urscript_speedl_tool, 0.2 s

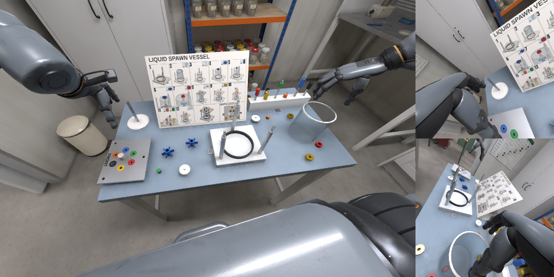R 435 326 416, -1 100 0, -93 -1 38, 83, tips 17 -3 124, 28 97 125, 6 96 125, -17 96 122. L -292 311 334, 1 100 0, 38 0 -92, 96, tips 17 13 122, 29 -106 123, 6 -107 125, -18 -107 121. Base. Head -15 54. Camera 533, 0 81 59, 100 0 0

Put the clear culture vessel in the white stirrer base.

speedl(in_tool([0.001, 0.000, 0.077, 0.00, 0.00, 0.00]), a=5) # right
rq_move(0) # right
set_thumb([-0.001, -0.055, -0.022]) # right
set_index([0.008, 0.064, -0.025]) # right
set_middle([0.000, 0.053, -0.015]) # right
set_ring([-0.008, 0.062, -0.015]) # right
speedl(in_tool([0.000, 0.000, 0.000, 0.00, 0.00, 0.00]), a=5) # left
rq_move(0) # left
set_thumb([0.000, 0.000, 0.000]) # left
set_index([0.000, 0.000, 0.000]) # left
set_middle([0.000, 0.000, 0.000]) # left
set_ring([0.000, 0.000, 0.000]) # left
set_base([0.000, 0.000, 0.00])
set_head([0.00, 0.00])
